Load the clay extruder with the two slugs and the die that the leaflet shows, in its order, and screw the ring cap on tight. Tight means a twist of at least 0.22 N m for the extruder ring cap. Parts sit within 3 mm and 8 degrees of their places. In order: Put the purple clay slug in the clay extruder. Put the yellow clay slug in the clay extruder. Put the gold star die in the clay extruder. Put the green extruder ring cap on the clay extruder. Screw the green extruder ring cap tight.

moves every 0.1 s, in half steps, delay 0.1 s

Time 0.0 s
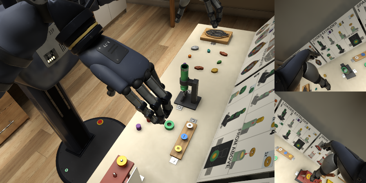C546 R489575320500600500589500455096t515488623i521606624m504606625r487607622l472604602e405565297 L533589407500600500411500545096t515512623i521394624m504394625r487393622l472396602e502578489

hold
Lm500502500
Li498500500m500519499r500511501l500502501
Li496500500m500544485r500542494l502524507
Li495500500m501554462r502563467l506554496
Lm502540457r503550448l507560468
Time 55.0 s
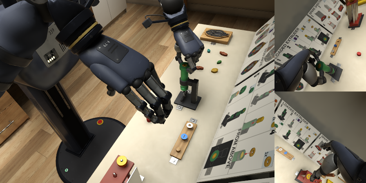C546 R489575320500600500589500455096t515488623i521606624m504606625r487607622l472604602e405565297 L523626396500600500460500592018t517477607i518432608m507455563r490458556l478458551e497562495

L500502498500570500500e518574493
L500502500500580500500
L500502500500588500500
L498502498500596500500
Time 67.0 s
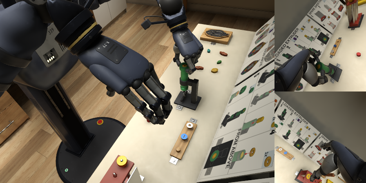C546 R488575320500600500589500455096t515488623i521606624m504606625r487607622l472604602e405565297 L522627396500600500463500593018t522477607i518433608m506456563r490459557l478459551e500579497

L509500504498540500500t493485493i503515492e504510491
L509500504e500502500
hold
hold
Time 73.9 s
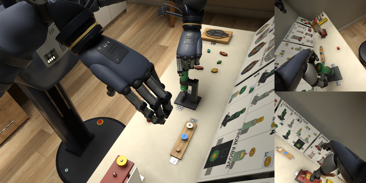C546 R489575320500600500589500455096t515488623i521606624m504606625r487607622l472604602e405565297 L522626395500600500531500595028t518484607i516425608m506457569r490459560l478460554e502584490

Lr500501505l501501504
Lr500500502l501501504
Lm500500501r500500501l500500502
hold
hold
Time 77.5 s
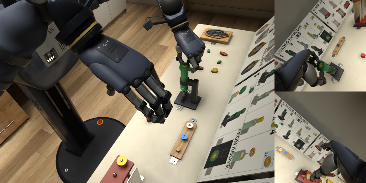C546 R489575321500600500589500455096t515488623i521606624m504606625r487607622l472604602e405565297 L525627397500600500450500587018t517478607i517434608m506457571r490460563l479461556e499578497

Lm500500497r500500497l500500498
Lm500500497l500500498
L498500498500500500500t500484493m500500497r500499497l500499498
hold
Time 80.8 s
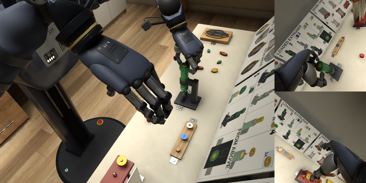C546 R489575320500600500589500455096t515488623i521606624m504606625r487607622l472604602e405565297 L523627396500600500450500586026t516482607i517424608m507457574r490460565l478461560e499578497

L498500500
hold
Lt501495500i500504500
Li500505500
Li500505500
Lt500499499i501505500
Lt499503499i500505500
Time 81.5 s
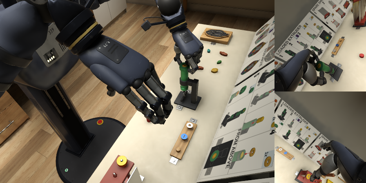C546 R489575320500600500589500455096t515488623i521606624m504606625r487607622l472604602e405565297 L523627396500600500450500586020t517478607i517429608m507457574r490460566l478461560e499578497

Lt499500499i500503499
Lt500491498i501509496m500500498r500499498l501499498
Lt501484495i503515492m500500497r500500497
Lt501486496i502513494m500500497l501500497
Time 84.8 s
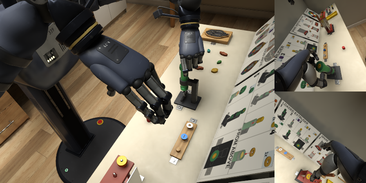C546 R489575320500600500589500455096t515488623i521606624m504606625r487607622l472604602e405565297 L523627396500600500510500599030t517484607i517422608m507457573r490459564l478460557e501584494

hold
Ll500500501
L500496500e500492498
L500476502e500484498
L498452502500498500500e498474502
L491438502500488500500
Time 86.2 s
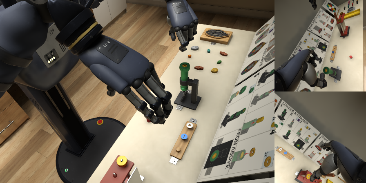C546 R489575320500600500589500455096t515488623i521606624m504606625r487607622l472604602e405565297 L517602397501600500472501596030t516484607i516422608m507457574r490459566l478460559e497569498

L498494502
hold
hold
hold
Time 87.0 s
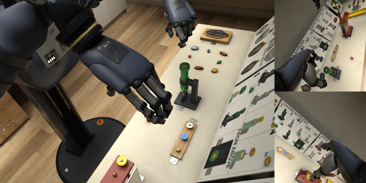C546 R489575320500600500589500455096t515488623i521606624m504606625r487607622l472604602e405565297 L516599398500600500467500594030t516484607i516422608m507457574r490459566l478460559e497567498

hold
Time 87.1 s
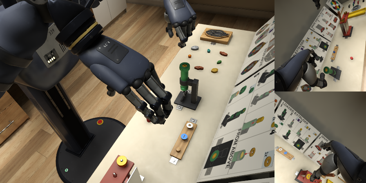C546 R489575320500600500589500455096t515488623i521606624m504606625r487607622l472604602e405565297 L516599398500600500467500594030t516484607i516422608m507457574r490459566l478460559e497567498

hold
hold
hold
hold
L500500500
done
